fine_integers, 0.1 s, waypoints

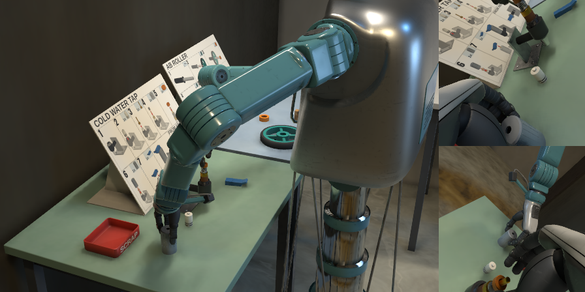R 369 136 166, 0 0 -100, -5 100 0, 36, tips 15 21 124, 22 72 125, 4 72 125. L 361 344 51, 0 0 -100, -76 65 0, 35, tips 16 -20 125, 21 -71 126, 4 -70 125. Base. Camera -300 1354 886, 41 -80 -44, -89 -45 -1
36920,13616,16564,-833,31397,-1,3595,1543,2144,12413,2151,7243,12538,391,7234,12489,36099,34393,5131,13140,-28498,-13,3549,1568,-2010,12454,2142,-7087,12552,354,-7031,12524,0,0,0

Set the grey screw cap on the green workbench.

36964,13600,12819,-850,31381,-53,2725,1543,2544,12413,2151,6743,12538,391,6834,12489,36110,34411,6819,13326,-28378,-28,4969,1564,-1365,12456,2138,-8002,12556,353,-7967,12526,-15,-3,0
